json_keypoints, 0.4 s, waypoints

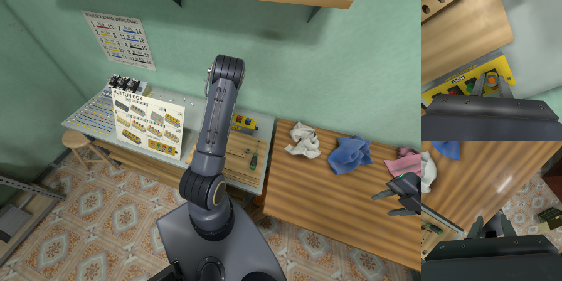R 523 -117 1036, 0 0 -100, -8 -100 0, 39. L 400 603 865, 0 0 -100, -15 99 0, 29. Base. Head 60 55. Camera 10 64 1532, 29 49 -82, 86 -50 0
{"right": {"points": [523.3, -117.2, 1156.5, 525.5, -87.4, 1036.5, 521.0, -146.4, 1036.4]}, "left": {"points": [400.6, 602.8, 985.3, 396.7, 627.0, 865.3, 404.2, 578.7, 865.3]}, "base": [0.0, 0.0, 0.000], "head": [1.043, 0.964]}

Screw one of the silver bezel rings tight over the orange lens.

{"right": {"points": [523.3, -117.6, 1156.9, 525.3, -88.1, 1036.9, 521.4, -147.1, 1036.9]}, "left": {"points": [400.6, 603.4, 983.3, 399.0, 612.7, 863.3, 401.9, 592.9, 863.4]}, "base": [-0.1, 0.0, 0.000]}
